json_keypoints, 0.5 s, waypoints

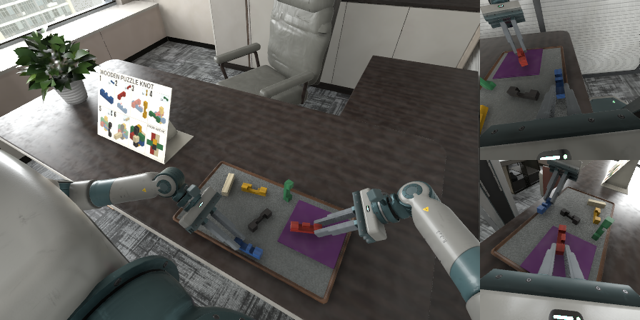R 520 -225 53, -28 71 -64, 93 37 0, 21. L 376 -34 44, 0 -81 -58, -100 -3 4, 21. Base. Camera 98 -269 746, 57 40 -72, 51 -86 -8
{"right": {"points": [553.9, -310.2, 130.2, 501.5, -232.3, 52.7, 539.3, -217.3, 52.9]}, "left": {"points": [375.9, 63.1, 113.6, 355.4, -34.9, 44.5, 395.9, -33.7, 42.7]}, "base": [0.0, 0.0, 0.000]}

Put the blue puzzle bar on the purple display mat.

{"right": {"points": [554.2, -310.5, 129.9, 506.5, -230.8, 52.5, 535.0, -219.5, 52.6]}, "left": {"points": [417.5, 11.2, 183.3, 388.1, -73.1, 102.5, 403.1, -65.5, 91.6]}}
